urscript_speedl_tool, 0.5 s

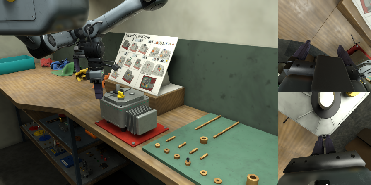R -193 376 1016, 0 100 1, -1 1 -100, 13. L -303 328 1286, 0 100 0, 94 0 -35, 94. Base. Camera 521, -1 34 94, 100 4 0

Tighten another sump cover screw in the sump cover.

speedl(in_tool([0.002, 0.008, 0.000, 0.00, 0.00, -0.75]), a=5) # right
rq_move(236) # right
speedl(in_tool([0.000, 0.000, 0.000, 0.00, 0.00, 0.00]), a=5) # left
rq_move(0) # left
set_base([0.000, 0.000, 0.000])
